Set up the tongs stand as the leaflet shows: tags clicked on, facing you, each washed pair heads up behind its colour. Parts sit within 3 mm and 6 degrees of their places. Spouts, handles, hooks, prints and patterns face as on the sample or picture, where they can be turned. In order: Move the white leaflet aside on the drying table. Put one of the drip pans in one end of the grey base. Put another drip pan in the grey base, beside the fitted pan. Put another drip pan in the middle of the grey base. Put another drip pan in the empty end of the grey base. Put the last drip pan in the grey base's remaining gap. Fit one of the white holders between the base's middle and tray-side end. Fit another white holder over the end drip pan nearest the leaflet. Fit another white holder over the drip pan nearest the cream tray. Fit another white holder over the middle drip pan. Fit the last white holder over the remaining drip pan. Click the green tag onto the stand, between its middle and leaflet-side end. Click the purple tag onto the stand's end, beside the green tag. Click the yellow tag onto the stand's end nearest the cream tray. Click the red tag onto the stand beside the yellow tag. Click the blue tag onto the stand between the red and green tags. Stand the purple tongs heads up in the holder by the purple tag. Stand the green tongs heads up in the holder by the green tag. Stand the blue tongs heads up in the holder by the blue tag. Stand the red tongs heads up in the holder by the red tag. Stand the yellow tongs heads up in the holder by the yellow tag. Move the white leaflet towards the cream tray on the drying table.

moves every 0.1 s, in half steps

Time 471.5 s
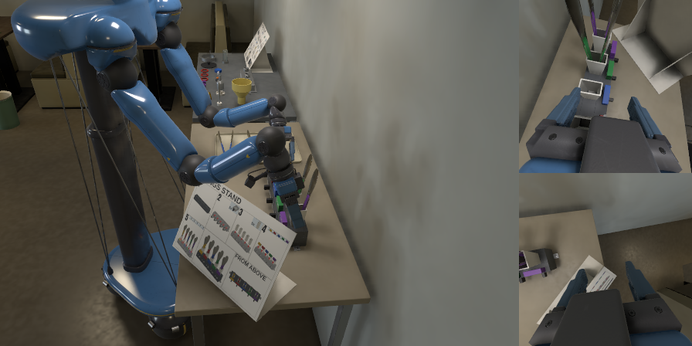C536 R530672434535591479506475403071e455666480 L526700545507572431401499489088e452686609

B474536499
B473537499
B476533500
B481526499
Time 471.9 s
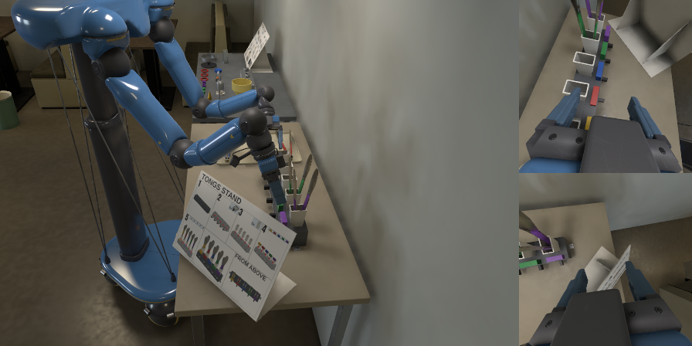C536 R519670454536591478506474404071e446666497 L516699565507571430401499489088e443687626

B488516499
hold
hold
hold
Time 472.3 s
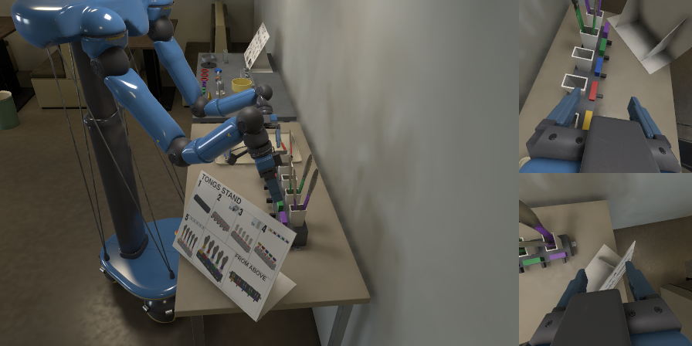C536 R518671454535591478505474403071e443666501 L515699566507572431401499489088e440687630

hold
hold
hold
hold
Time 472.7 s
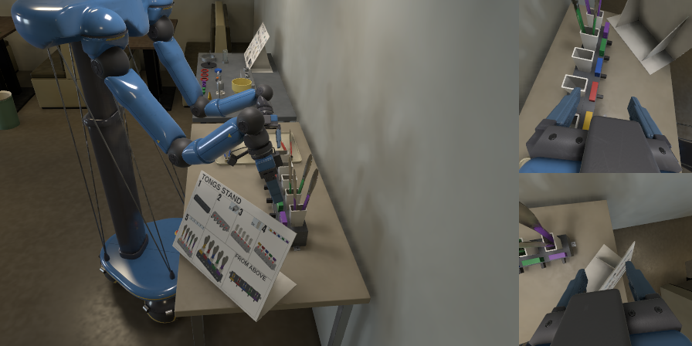C536 R518671455535591478505474403071e443666501 L515699567507572431401499489088e440687630

hold
hold
hold
L493504509500500500482
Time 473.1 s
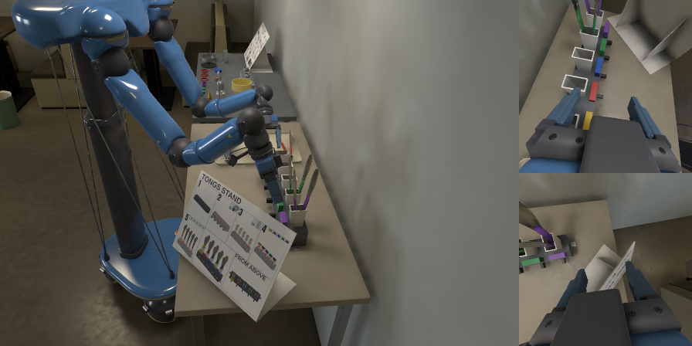C536 R518671454535591478505475403071e443666501 L515699566507572431401499489088e440687630

L485508524502498498500
L476516544
L464524561504498497500
L455530573505498495500
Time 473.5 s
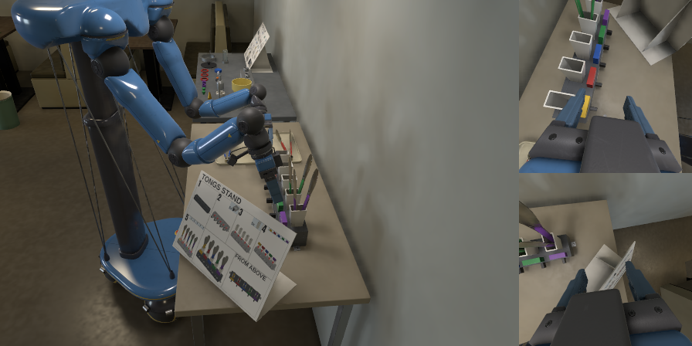C536 R518671455535591478505475403071e443666501 L508704577510573433401501487070e433690634

L452534579507498495500
L450536581512498496500
L449536583514498498500
L449538583514500500500
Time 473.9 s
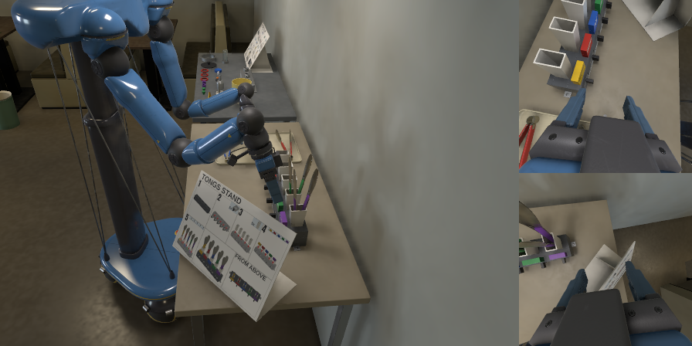C536 R518671455535591478505475403071e443666501 L497712596513578439401505486070e418695641

L449540583518500502500
L449538583521502503500
L449538585523502505500
L447540586525502507500
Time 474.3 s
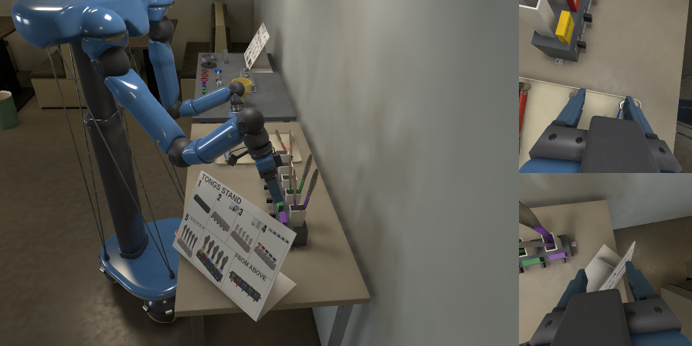C536 R518671455535591478505475403071e443666501 L485720615510587452401505488070e406697643

L447540586525502507500
L447542586525502507500
L449542585523502507500
L454538579523500507500
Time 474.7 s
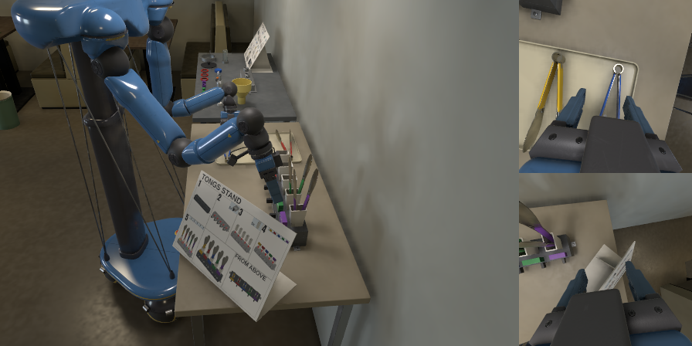C536 R518671455535591478505475403071e443666501 L474729633505594467401502490070e396697643

L459534568521500505500
L470532550515502504500
L484530532508500503500
L494522515504500501500
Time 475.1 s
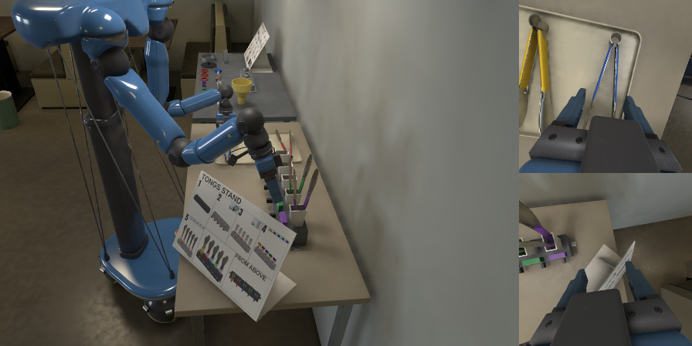C536 R518671455535591478505475403071e443666501 L468736643503597476401500490070e390696641

L499512504
L500506500
hold
hold
hold
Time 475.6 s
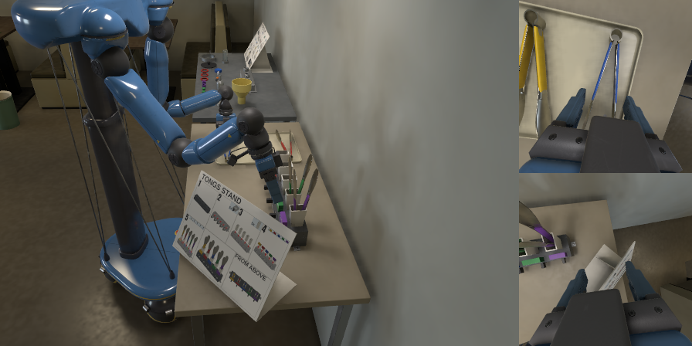C536 R518671455535591478505475403071e443666501 L468737643502597477400500490070e390696641

L498506500
L498514500
L498526502
L498536502502500500500
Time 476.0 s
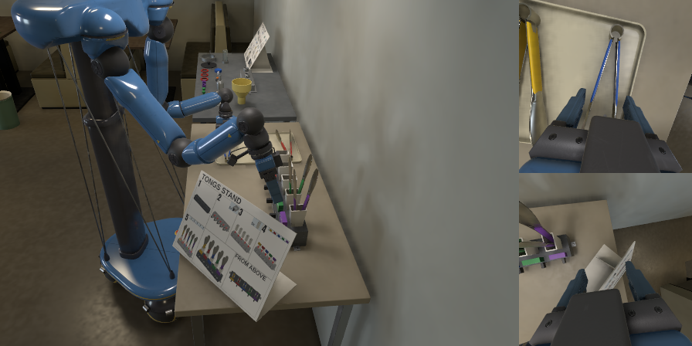C536 R518671455535591478505475403071e443666501 L468742643502597477400500490070e389696641

L498534500
L500526500
L500518500
L500510500
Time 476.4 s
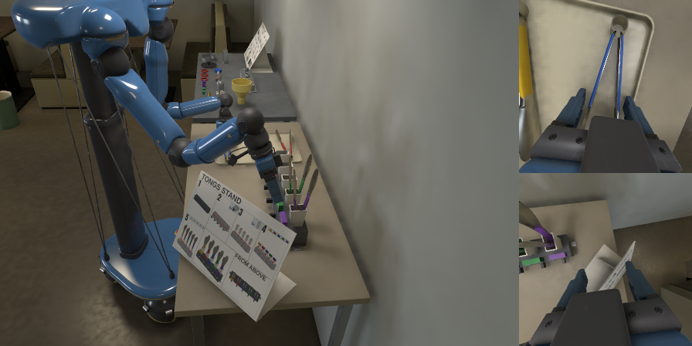C536 R518671455535591478505475403071e443666501 L468747643502597477400500490070e388696641

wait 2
L500500500
hold
L500500502500500500460
L500500502500500500460
L500500500500500500460
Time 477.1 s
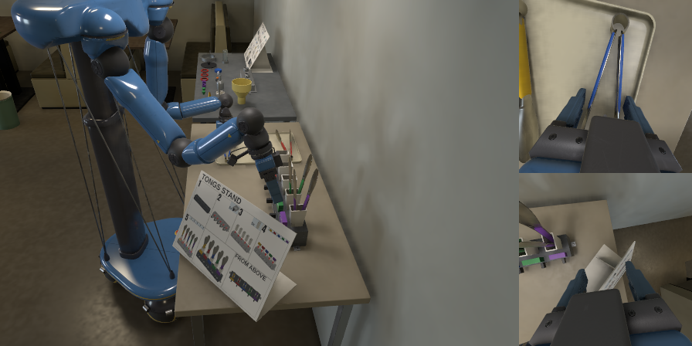C536 R518671455535591478505475403071e443666501 L468747643502597477400500490069e388696641

hold
L498498500500500500460
L498498500500500500490
L500500500500500500490
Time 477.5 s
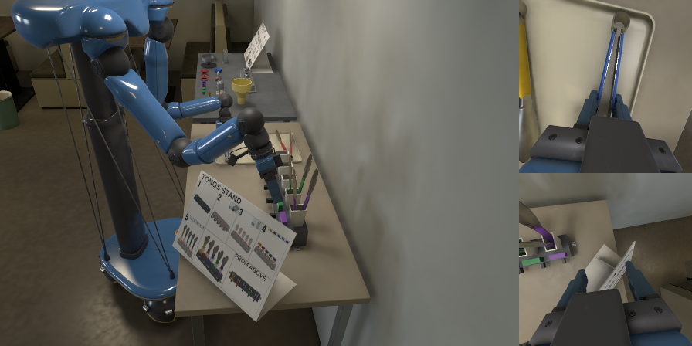C536 R518671455535591478505475403071e443666501 L468747643502597477400500490027e388696641

L500500500500500500490
L500498500500500500490
L500498500500500500490
L500500500500500500492
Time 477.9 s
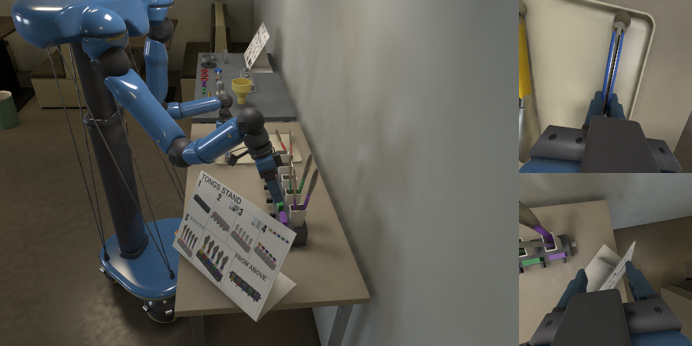C536 R518671455535591478505474403071e443666501 L468747643502597477400500490015e388696641

L500500500500500500492
L500498500500500500493
L500488500
L502476500498498500500
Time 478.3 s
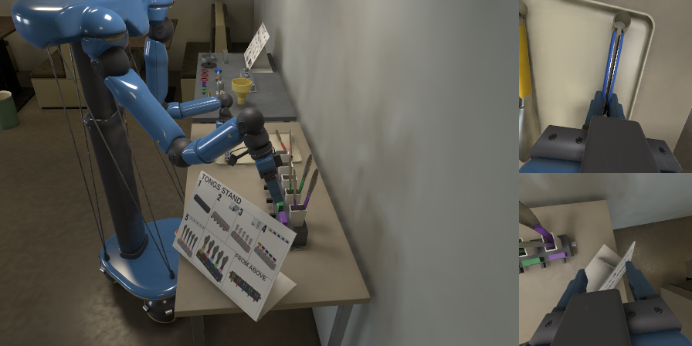C536 R518671455535591478505474403071e443666501 L468747643502597477400500490014e388696641

L517468494496490503500
L537462487494480503500
L550458481491472505500
L556458479489468508500
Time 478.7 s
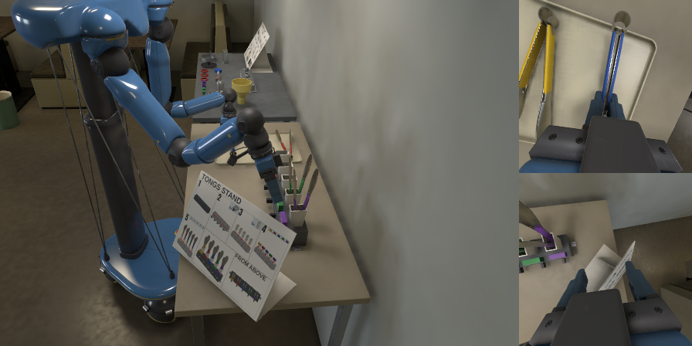C536 R518671455535591478505474403071e443666501 L475738640503596473403497476015e395697642

L557460474489466508500
L555462473487466508500
L551462473487466510500
L549462471487466510500
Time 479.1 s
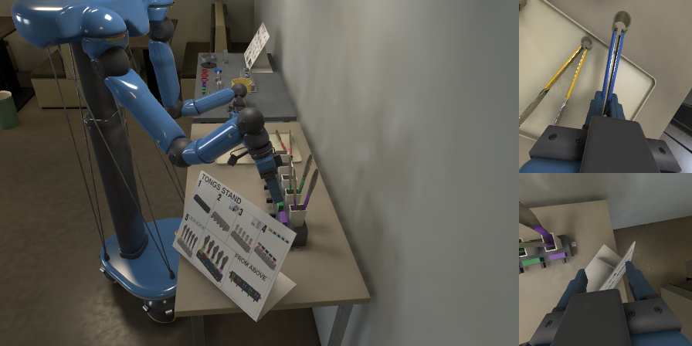C536 R518671455535591478505474403071e443666501 L487730635505594466413487452015e408696644

L546462470485468510500
L546464470485468512500
L544464468487466512500
L542464466488466514500
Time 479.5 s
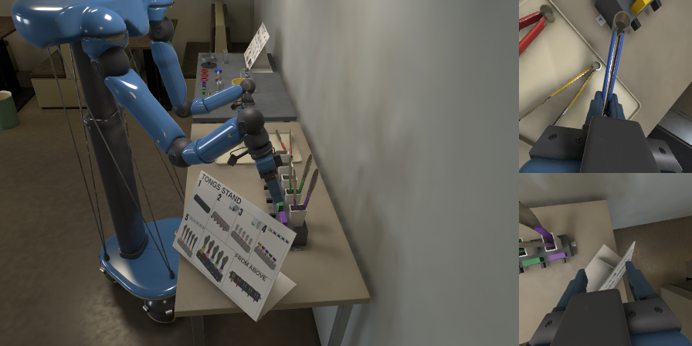C536 R518671455535591478505474403071e443666501 L497722628506591458429474434015e419695645

L540464466486468514500
L538464467486470514500
L538466467486470514500
L536468465486468516500
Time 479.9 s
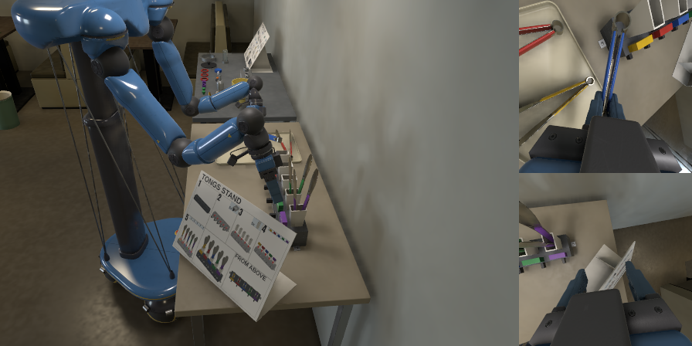C536 R518671455535591478505474403071e443666501 L506714620507587450451460423015e428693645

L533468463484470516500
L533466463484470516500
L531466464486470518500
L529468462487472520500
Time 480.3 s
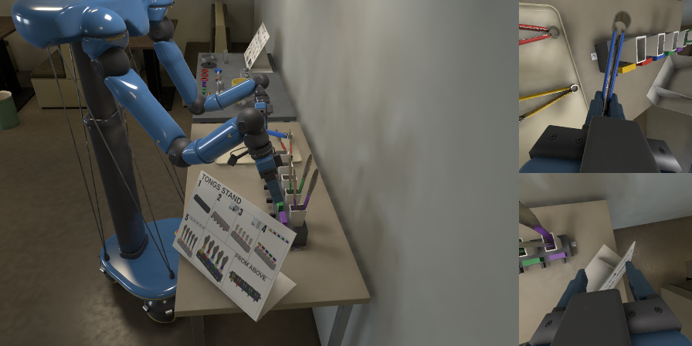C536 R518671455535591478505474403071e443666501 L514707612508582443476446419015e435690644

L529470460485472520500
L529470460485472520500
L527470460485472520500
L525470458485474520500
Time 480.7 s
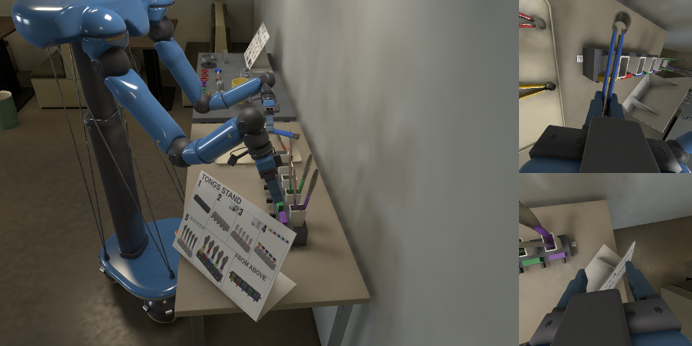C536 R518671455535591478505474403071e443666501 L520701603509576436503435424015e442687642

L524470456485474520500
L523472459485474522500
L521472457483476524500
L521472457483476524500
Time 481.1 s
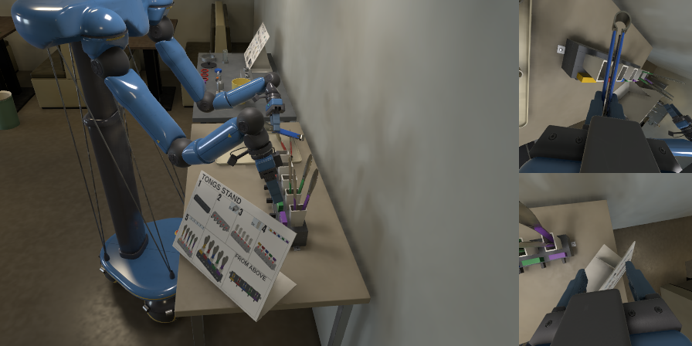C536 R518671455535591478505474403071e443666501 L526695593509570429529430435015e447684640

L520472455485476524500
L518474453485476524500
L518474453485478524500
L516476453483478524500
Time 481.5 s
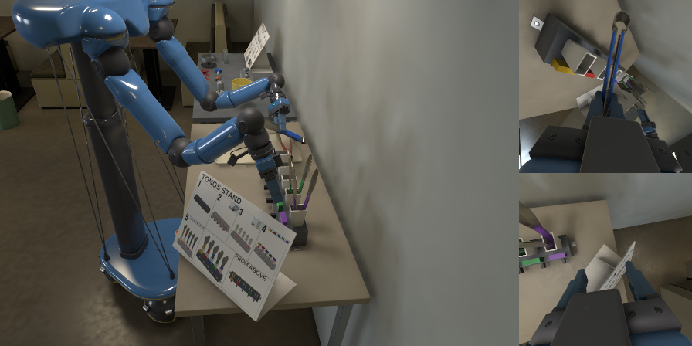C536 R518671455535591478505474403071e443666501 L530689583509563423553431450015e451681637

L514476454483478526500
L514476452484480528500
L514478450483482526500
L512478450483482526500
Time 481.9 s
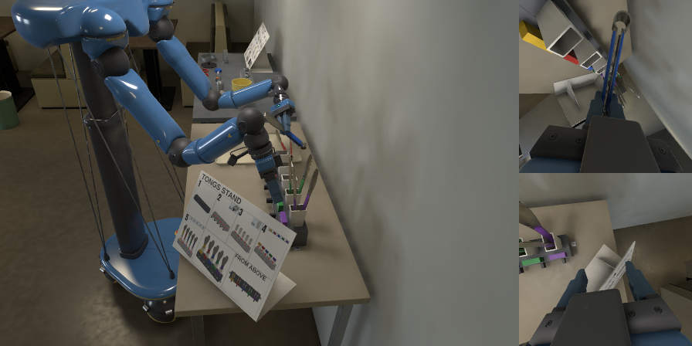C536 R518671455535591478505474403071e443666501 L534684572509555417573440469015e454679634

L510478450486482528500
L509480448484482528500
L509482446484484528500
L507482449484484530500
